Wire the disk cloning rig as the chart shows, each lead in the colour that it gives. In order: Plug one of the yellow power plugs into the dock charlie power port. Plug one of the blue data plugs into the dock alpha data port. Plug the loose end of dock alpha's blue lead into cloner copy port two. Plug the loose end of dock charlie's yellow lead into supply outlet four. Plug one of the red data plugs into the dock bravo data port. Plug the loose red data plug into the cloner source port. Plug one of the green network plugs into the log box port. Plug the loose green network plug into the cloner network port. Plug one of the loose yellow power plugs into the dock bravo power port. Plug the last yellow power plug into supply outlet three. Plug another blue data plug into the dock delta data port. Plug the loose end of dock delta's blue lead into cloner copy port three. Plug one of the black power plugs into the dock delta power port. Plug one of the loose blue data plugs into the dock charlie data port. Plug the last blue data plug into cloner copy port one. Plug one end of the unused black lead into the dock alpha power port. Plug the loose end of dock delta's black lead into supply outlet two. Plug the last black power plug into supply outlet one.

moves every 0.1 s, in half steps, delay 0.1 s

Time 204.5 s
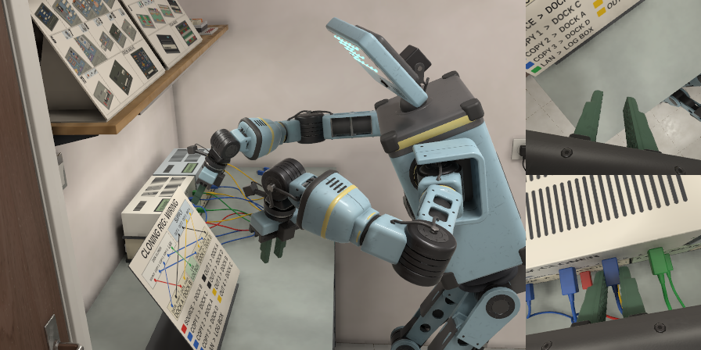C522 R435696692449586506515502599016e530652727 L494672553484596524582499557026e565643501

hold
hold
R496500499
R487500501
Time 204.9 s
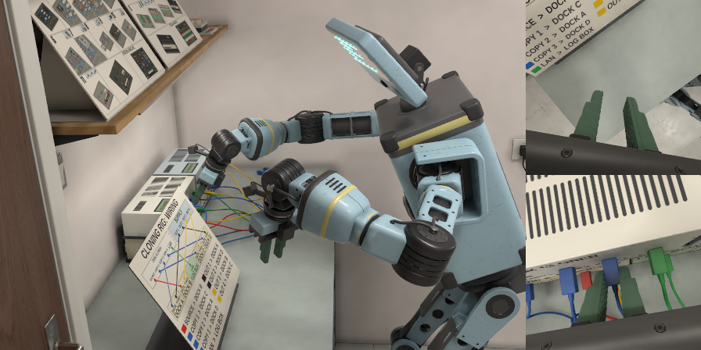C522 R435697692448585506514502599016e530652727 L494672553484596524582499557026e565643501

R486500503
hold
R493500503e501492506
R499500502501500503517
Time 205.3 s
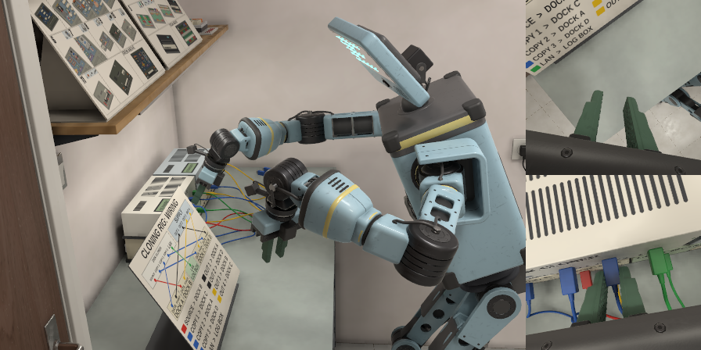C522 R435696692450586506514502599016e530652725 L495672553484596524582499557026e565643501

hold
R500502500
hold
R504496498 L500500500
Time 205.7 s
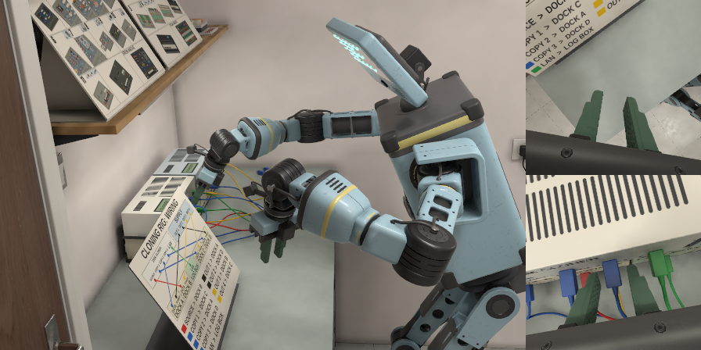C522 R435696692449586506514502599033e530651726 L494672553484596524582499557026e565643501

R513482499
R524464500
R546456510499490497497
R565460522499478494500
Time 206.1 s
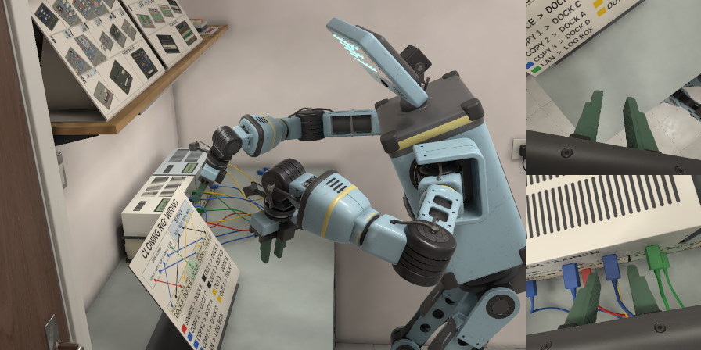C522 R439691691449586506513502599032e532649733 L494672553484596524582499557026e565643501

R578476539498466492500
R583494549497458491495
R585508556497454491500e565506600
R585514556496452492496
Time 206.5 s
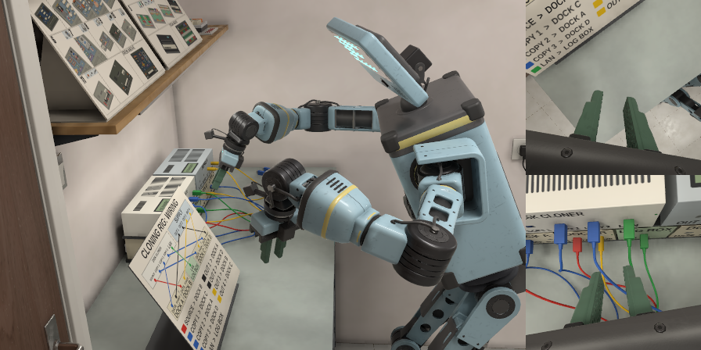C522 R455687700453588492488502599025e543649753 L494672553484596524582499557026e565642501

R585518556495450494500
R586522559495448494496
R585520560494448498500
R585518560493448500497
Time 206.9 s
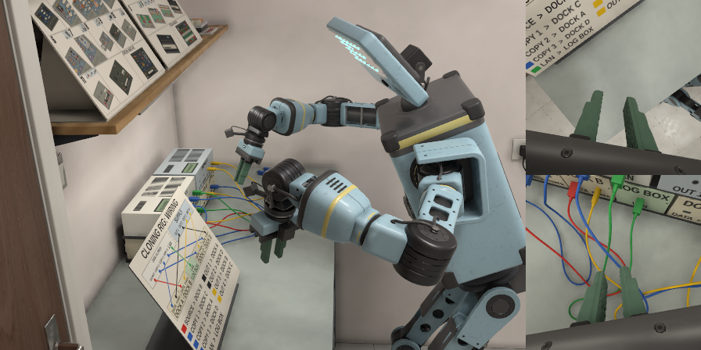C522 R473690712462589475453505588017e560652770 L494672553484596524582499557026e565642501

R585518560492450502500
R583518559491450503496
R583520559488450507500
R583518559487450508500
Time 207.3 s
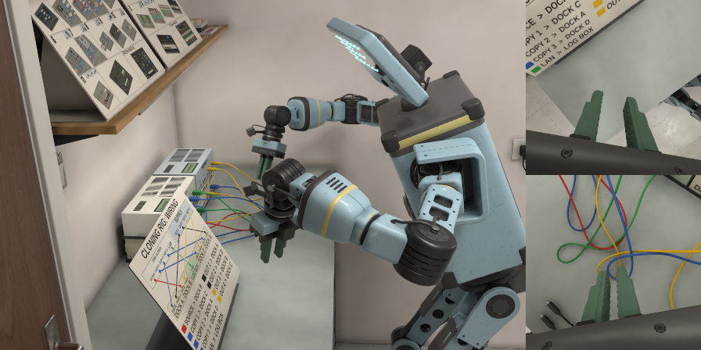C522 R491694725471586458425507565010e579654781 L494672553484596524582499557026e565642501

R584518558487452508500
R584520555486454510497
R581524551485454511500
R576528545484456513495
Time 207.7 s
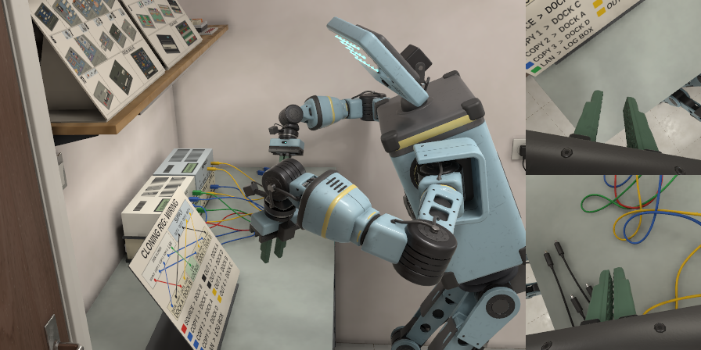C522 R509698738482580442407505535003e596653786 L494672553484596524582499557026e565642501

R564538527485462514500
R549544507489472512500
R528542488494484505500
R509534477
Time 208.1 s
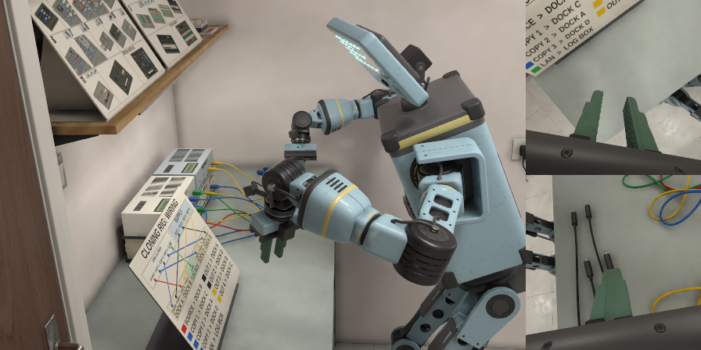C522 R522706742491573433401498512000e602653787 L494672553484596524582499557026e565642501

R499520480500498500500
hold
hold
hold
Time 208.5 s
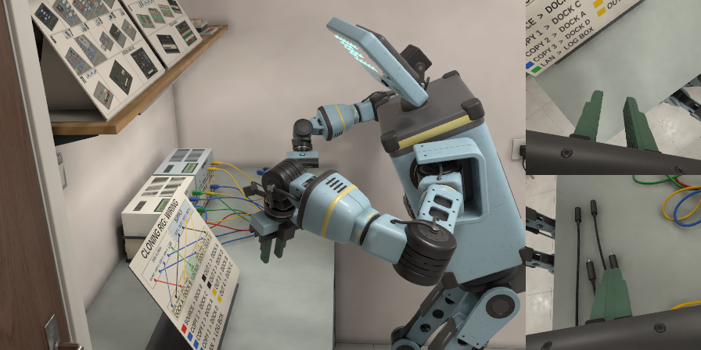C522 R522710739492573432401498510000e601654787 L494672553484596524582499557026e565642501

R500506483500498500500e493496500
R499512463500496500500
R497516447500494500500
R497522440500494500500
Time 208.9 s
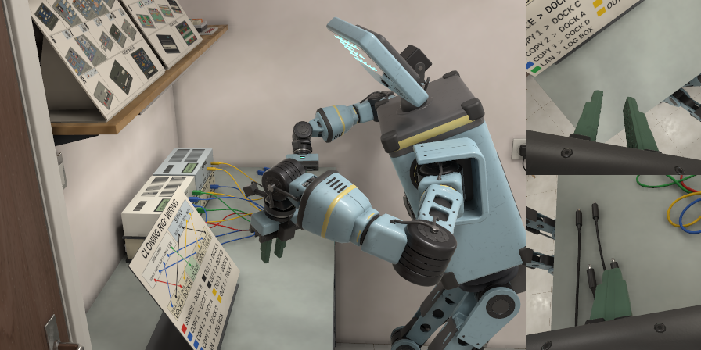C522 R522712732494573432400498507000e598655786 L494672553484596524582499557026e565642501

R499526441500494500500
R499526448500496500500
R499528463
R500530478500498500500
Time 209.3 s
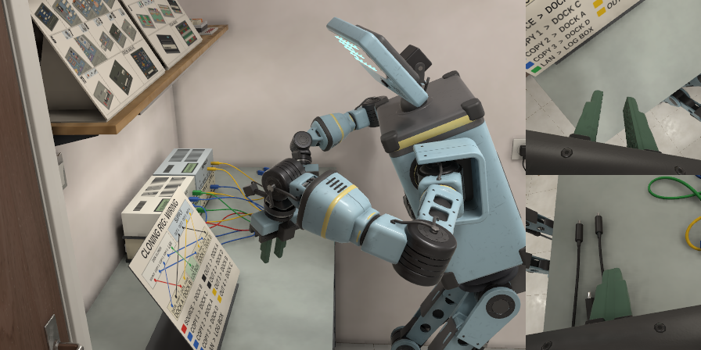C522 R521718722496573432400498504000e594659785 L494672553484596524582499557026e565642501

R500526490
R499520497500500500520
R501512498
hold
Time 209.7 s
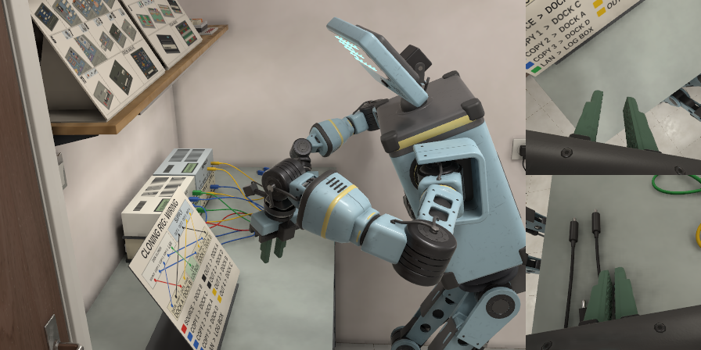C522 R522722720496573432400498504020e592661784 L494672553484596524582499557026e565642501

hold
hold
hold
R499500502
R499500509
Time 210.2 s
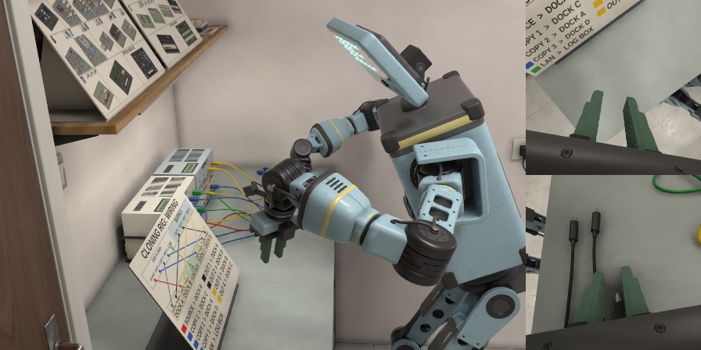C522 R522722720496573432400498504020e592661784 L494672553484596524582499557026e565642501

R499500519
R501500527
R501500534
R500500536
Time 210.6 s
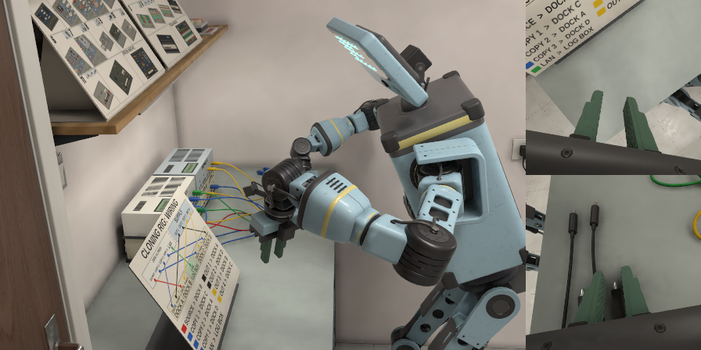C522 R522722725496573432400498504020e594660784 L494672553484596524582499557026e565642501

R502500533
R501500527
R501500520
hold
